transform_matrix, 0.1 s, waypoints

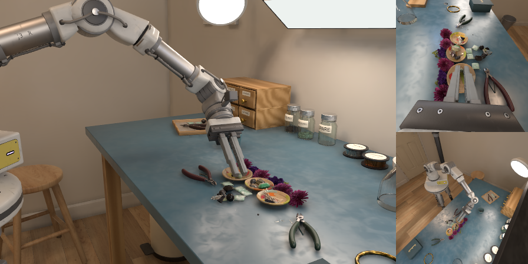R 599 262 21, 46 -64 -61, -82 -58 0, 9. Camera 746 -500 329, -29 92 -27, 95 30 -1
matrix: 0.353 -0.816 0.457 0.599 -0.502 -0.578 -0.644 0.262 0.790 -0.002 -0.613 0.021; gripper: 0.009

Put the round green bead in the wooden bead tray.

matrix: 0.354 -0.816 0.457 0.598 -0.502 -0.578 -0.643 0.261 0.789 -0.002 -0.614 0.029; gripper: 0.000
